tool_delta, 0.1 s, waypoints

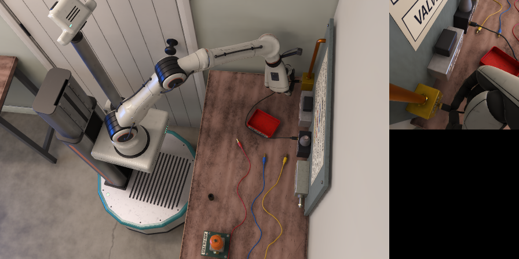R 252 1665 922, 47 79 39, -14 50 -85, 0, tips 24 54 155, 27 78 158, 10 62 94, -14 58 84, -30 57 76. Base. Camera 1739, -11 92 39, 99 11 0

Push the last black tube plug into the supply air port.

R508498503499500501500t503519490i504479486m500500496r499501496l500501497 B500501500
